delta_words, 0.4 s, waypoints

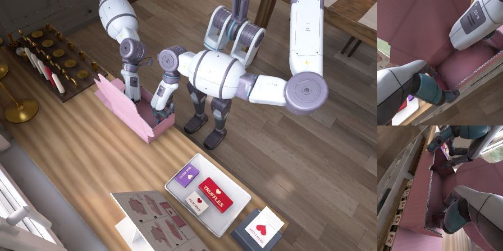R -230 935 700, -48 86 -16, 34 2 -94, 0, tips 18 45 153, 28 62 154, 6 64 152. L -22 884 639, 36 93 3, 65 -27 71, 26, tips 65 -35 149, 28 -127 154, 8 -36 101. Camera 1720, 5 83 55, 100 -6 0

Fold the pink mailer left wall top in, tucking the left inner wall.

R right 1 down 17 away 6 tipaway 1t506522492i501486494m500497498 L left 1 down 9 ccw 5 tipright 4 close 2t502499499i498498499m500499496
